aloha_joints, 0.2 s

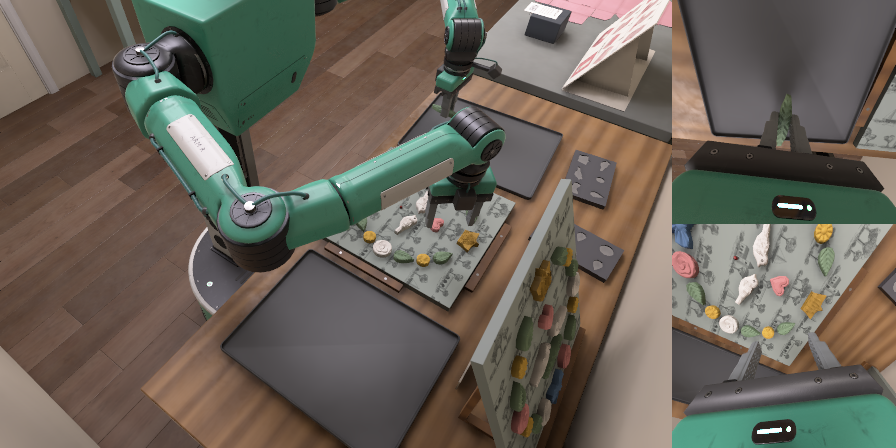R joints 86 22 -82 87 -94 96 115, 631 -60 127, 0 0 -100, 78 62 0, 70. L joints 96 72 -105 127 85 -81 52, 443 336 62, 0 0 -100, -6 -100 0, 17. Torso joints 612. Base. Camera 779 -651 810, -37 52 -77, 82 58 0
[1.672, 1.250, -1.836, 2.215, 1.488, -1.416, 0.904, 0.15, 1.503, 0.389, -1.433, 1.515, -1.643, 1.674, 2.013, 0.63, 0.612, 0.000, 0.000, 0.000]

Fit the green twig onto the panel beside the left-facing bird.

[1.672, 1.141, -1.836, 2.213, 1.496, -1.407, 0.826, 0.00, 1.500, 0.477, -1.433, 1.618, -1.631, 1.676, 1.680, 0.63, 0.612, 0.000, 0.000, 0.000]
